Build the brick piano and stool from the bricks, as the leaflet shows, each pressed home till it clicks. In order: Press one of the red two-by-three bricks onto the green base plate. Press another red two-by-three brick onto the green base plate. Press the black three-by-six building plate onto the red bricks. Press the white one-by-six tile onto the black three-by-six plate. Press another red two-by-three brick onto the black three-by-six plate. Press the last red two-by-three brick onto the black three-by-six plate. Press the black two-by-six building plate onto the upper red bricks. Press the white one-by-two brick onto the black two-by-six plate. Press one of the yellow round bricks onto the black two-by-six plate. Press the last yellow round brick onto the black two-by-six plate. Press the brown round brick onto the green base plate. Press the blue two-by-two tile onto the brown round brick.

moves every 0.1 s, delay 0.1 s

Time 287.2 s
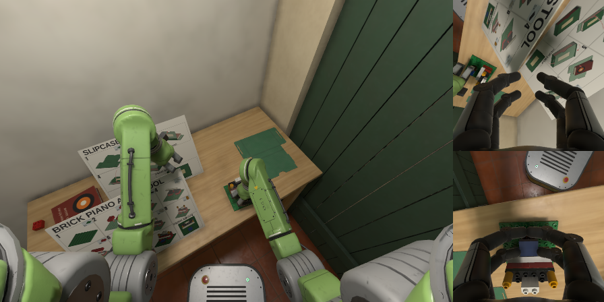C555 R522702327501600500407500463000t519491630i518504630m482521630r482479630e545639254 L450637336500597526413487548026t519521647i518479646m482480647r482520647e450615253 E500555

R500507500
hold
R501502499
hold
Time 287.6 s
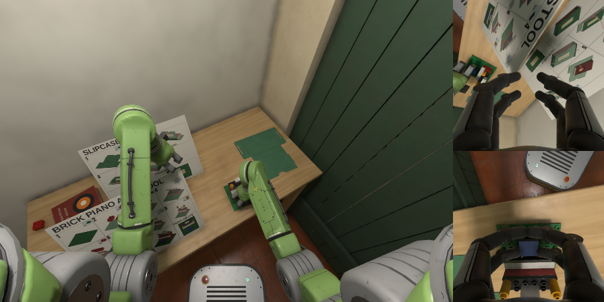C555 R522705327501600500407500463000t519491630i518504630m482521630r482479630e545639255 L450637336500597526413487548026t519521647i518479646m482480647r482520647e450615253 E500555

R500501499
R500501500
hold
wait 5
R497501498
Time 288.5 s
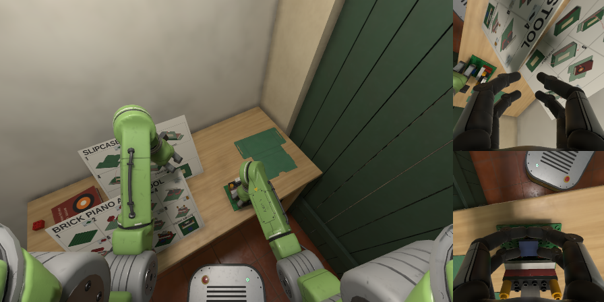C555 R522705327501600500407500463000t519491630i518504630m482521630r482479630e545639254 L450637336500597526413487548026t519521647i518479646m482480647r482520647e450615253 E500555

R495500497
R496500497499501501500
hold
R500501500500500500500
